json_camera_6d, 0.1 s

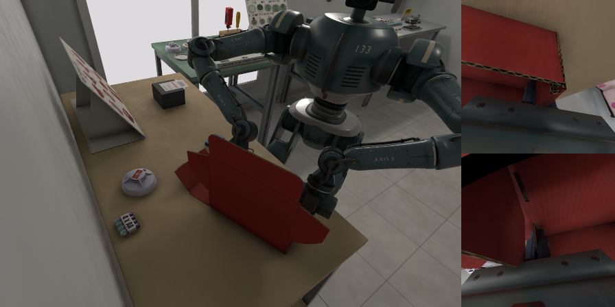R -37 123 767, -38 90 21, 81 43 -40, 2. L 185 204 694, -31 90 31, 83 42 -38, 10. Base. Camera 620, 8 -75 -66
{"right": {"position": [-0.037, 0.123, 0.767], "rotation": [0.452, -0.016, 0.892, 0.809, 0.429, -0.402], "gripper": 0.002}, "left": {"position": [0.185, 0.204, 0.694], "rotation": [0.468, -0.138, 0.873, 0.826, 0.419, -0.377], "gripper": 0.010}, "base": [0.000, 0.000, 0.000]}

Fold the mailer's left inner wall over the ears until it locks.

{"right": {"position": [-0.041, 0.126, 0.771], "rotation": [0.462, -0.006, 0.887, 0.799, 0.436, -0.414], "gripper": 0.000}, "left": {"position": [0.183, 0.225, 0.712], "rotation": [0.466, -0.159, 0.871, 0.829, 0.422, -0.366], "gripper": 0.007}, "base": [0.000, 0.000, 0.000]}
